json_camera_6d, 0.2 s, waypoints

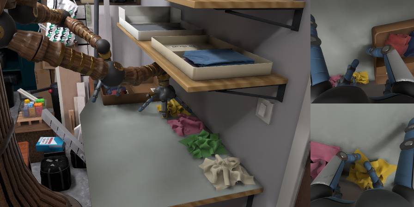R 56 54 1678, 5 88 47, 13 -47 87, 20, tips 0 -19 178, 145 0 159, 0 21 179, -145 0 159. L -247 -63 1716, 15 89 44, -75 -19 63, 40, tips 0 30 179, 146 0 158, 0 -29 179, -146 0 158. Camera 1552, 3 -91 -41
{"right": {"position": [0.056, 0.054, 1.678], "rotation": [-0.991, -0.018, 0.134, 0.127, -0.469, 0.874], "gripper": 0.020, "thumb": [0.000, -0.019, 0.178], "index": [0.145, 0.000, 0.159], "middle": [0.000, 0.021, 0.179], "ring": [-0.145, 0.000, 0.159]}, "left": {"position": [-0.247, -0.063, 1.716], "rotation": [-0.640, 0.424, -0.641, -0.754, -0.186, 0.630], "gripper": 0.040, "thumb": [0.000, 0.030, 0.179], "index": [0.146, 0.000, 0.158], "middle": [0.000, -0.029, 0.179], "ring": [-0.146, 0.000, 0.158]}}

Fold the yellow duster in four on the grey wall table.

{"right": {"position": [0.056, 0.056, 1.679], "rotation": [-0.991, -0.019, 0.134, 0.127, -0.470, 0.874], "gripper": 0.013, "thumb": [0.000, -0.015, 0.179], "index": [0.146, 0.000, 0.158], "middle": [0.000, 0.015, 0.179], "ring": [-0.147, 0.000, 0.157]}, "left": {"position": [-0.247, -0.063, 1.716], "rotation": [-0.640, 0.423, -0.641, -0.754, -0.186, 0.630], "gripper": 0.040, "thumb": [0.000, 0.030, 0.179], "index": [0.146, 0.000, 0.158], "middle": [0.000, -0.030, 0.179], "ring": [-0.146, 0.000, 0.157]}}
